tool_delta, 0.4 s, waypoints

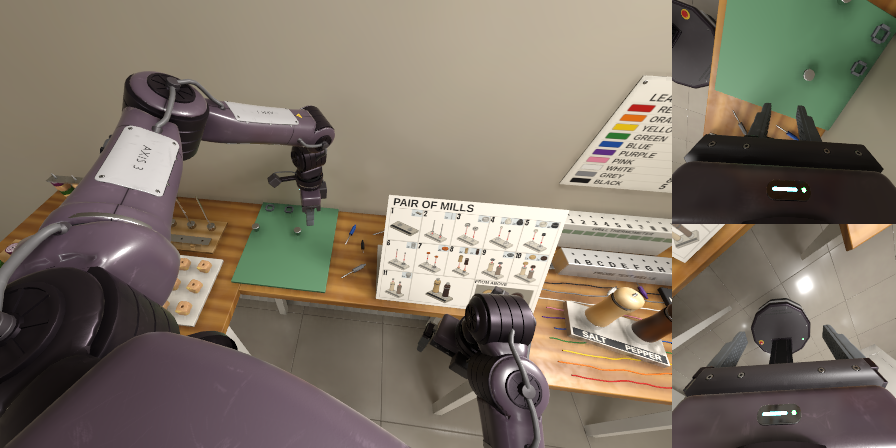R 222 589 154, 0 100 0, 84 0 -55, 110. L -77 606 550, -7 100 -1, -17 0 99, 36. Base. Head 33 49. Camera 754, 0 76 65, 100 0 0

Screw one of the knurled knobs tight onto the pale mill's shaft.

R500500500500500500500 L538553574501492469500 B500500500
